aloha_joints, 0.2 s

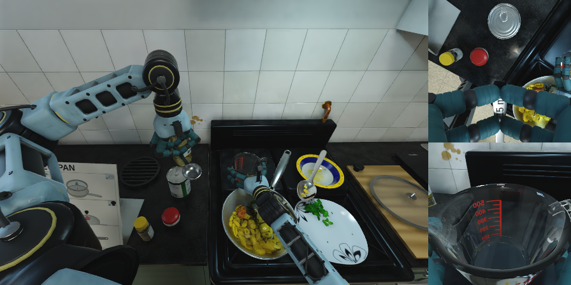R joints 36 -2 -63 64 -8 -17 131, 577 189 112, 68 67 -30, 70 -71 0, 112, tips 19 -71 128, 19 72 128, -19 71 129, -19 -70 128. L joints 83 82 -62 126 -78 107 20, 360 322 321, 0 0 -100, 91 -42 0, 0, tips 19 8 107, 19 -7 107, -19 -7 107, -19 8 107. Torso joints 859. Base. Head 33 41. Camera 124 49 661, 63 41 -66, 54 -84 0
[1.450, 1.438, -1.089, 2.194, -1.369, 1.869, 0.353, 0.00, 0.019, 0.008, 0.107, 0.019, -0.007, 0.107, -0.019, -0.007, 0.107, -0.019, 0.008, 0.107, 0.635, -0.042, -1.101, 1.121, -0.135, -0.292, 2.288, 1.00, 0.019, -0.071, 0.128, 0.019, 0.072, 0.128, -0.019, 0.071, 0.129, -0.019, -0.070, 0.128, 0.859, 0.000, 0.000, 0.000, 0.576, 0.714]

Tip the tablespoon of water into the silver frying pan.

[1.450, 1.438, -1.089, 2.193, -1.368, 1.869, 0.353, 0.00, 0.019, 0.007, 0.107, 0.019, -0.006, 0.106, -0.019, -0.006, 0.106, -0.019, 0.007, 0.106, 0.635, -0.042, -1.101, 1.122, -0.135, -0.292, 2.288, 1.00, 0.019, -0.071, 0.128, 0.019, 0.071, 0.128, -0.019, 0.071, 0.129, -0.019, -0.071, 0.128, 0.859, 0.000, 0.000, 0.000, 0.574, 0.714]
